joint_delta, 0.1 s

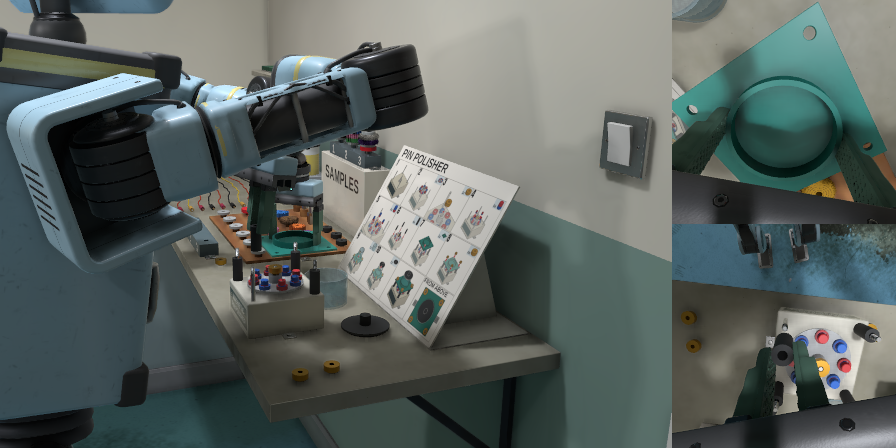R joints 113 14 -99 107 -69 81 -94, 322 0 197, -16 -1 -99, -7 100 1, 17. L joints 108 31 -116 81 100 -69 76, 532 213 90, 1 0 -100, -50 87 0, 92. Torso joints 509. Base. Camera -271 -1024 529, 57 78 -27, 81 -59 1

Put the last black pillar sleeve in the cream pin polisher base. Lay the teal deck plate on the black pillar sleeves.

R500498502511499499507496 L500500500500500500500495
